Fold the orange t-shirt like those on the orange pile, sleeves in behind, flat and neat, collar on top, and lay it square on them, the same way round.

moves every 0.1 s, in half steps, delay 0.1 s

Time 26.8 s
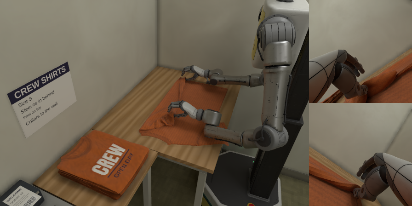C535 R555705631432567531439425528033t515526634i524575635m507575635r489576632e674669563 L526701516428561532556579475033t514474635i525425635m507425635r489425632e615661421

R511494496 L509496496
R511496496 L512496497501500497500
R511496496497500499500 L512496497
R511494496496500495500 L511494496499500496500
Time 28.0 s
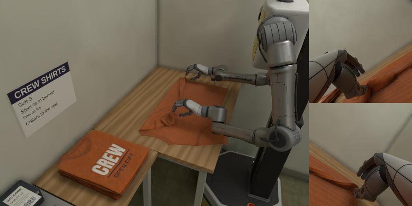C535 R563700626439574528432433531033t515526634i524575635m507575635r489576632e682667559 L533697512436571529564571471032t515473634i525425635m507425635r489425632e631660421

R520482490498500494500e521494498 L517482493498500494500
R517482489498500494500e522494500 L517484493498500494500
R515484490498500494500 L517484493498500494500
R514486492498500494500 L515486494499500496500
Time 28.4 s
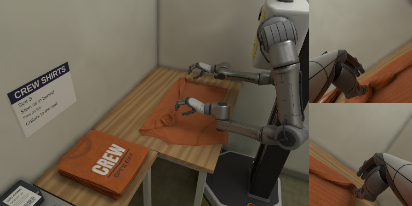C535 R567697624443578527429437532033t515526634i524575635m507575635r489576632e686665558 L537694511440574528568567469032t515473634i525425635m507425635r489425632e639659423

R513490495 L511488496499500498500
R509492494499500498500 L507492497499500498500
R507494495 L506494498
R504496499 L504498499499500498500
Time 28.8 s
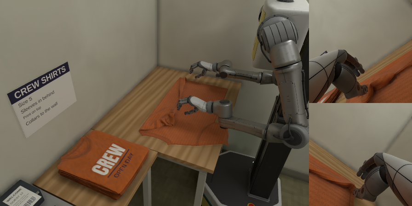C535 R569695623445579526428439533033t515526634i524575635m507575635r489576632e688665557 L539692510441576528569565469032t515473634i525425635m507425635r489425632e642658423

hold
hold
L500498500
hold
hold
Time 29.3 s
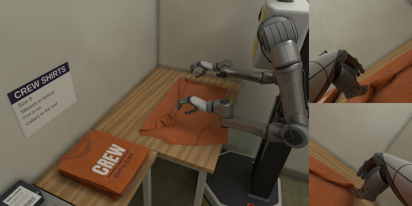C535 R569695623445579526428439533033t515526634i524575635m507575635r489576632e688664557 L539692510442576528570565468032t515473634i525425635m507425635r489425632e643658424

R499500498
hold
hold
hold
R498494501496500495500 L496494500497498497500
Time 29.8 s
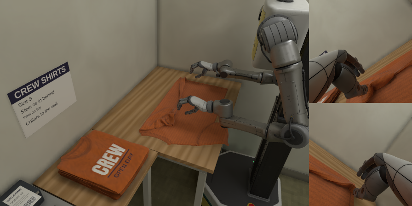C535 R569695622445579526428439533033t515526634i524575635m507575635r489576632e688665557 L539692510442576528570565469032t515473634i525425635m507425635r489425632e642658424

R494490500494500490500 L490488502494498491500e514508529
R490484502492500484500 L480480504493500483500e475510508
R486478501490500480500e487510544 L474478506489500478500
R483476500489500478500e487512565 L472480507488500475500
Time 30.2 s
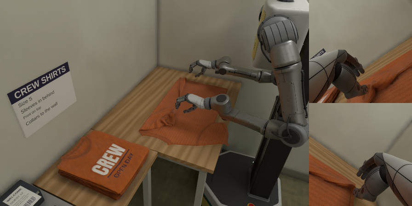C535 R567692622454586521422449536033t515526634i524575635m507575635r489576632e686666563 L535688510450583523576555466032t515474634i525425635m507425635r489425632e636660424

R480474499489500477500e486510579 L474480506487500473500
R483474500489500477500e480508585 L474478506487500473500
R486476501489500477500e473506588 L474478506486500475500
R486476501489498477500e462506578 L474478506486500475500
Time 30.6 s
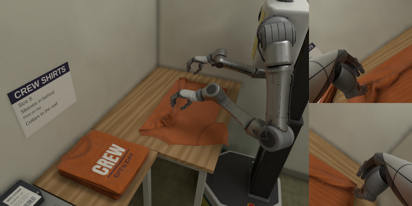C535 R564688622469594514415466540033t515526634i524575635m507575635r489576632e682668580 L530685511467593515585537462032t515474634i525425635m507425635r489425632e614661420

R484474502489498478500e449504561 L474476506488500475500
R483476500489500477500e443504551 L472476505488500475500
R485476500491500478500e438504544 L474476504489500477500
R489480500493500481500 L480480504490500480500
